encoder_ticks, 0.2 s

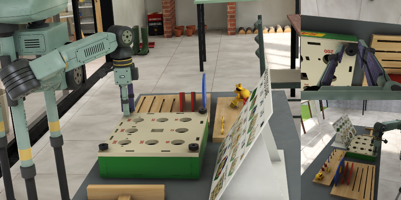R joints 94 100 -62 143 -62 98 -132, 470 -87 102, 0 0 -100, -10 99 0, 34. Torso joints 564. Base. Camera 876 -1640 611, -20 94 -29, 98 18 -7
3115,3183,1341,3672,1344,3164,543,34,564,0,0,2048

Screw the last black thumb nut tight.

3115,3182,1341,3672,1344,3164,542,0,564,0,0,2048
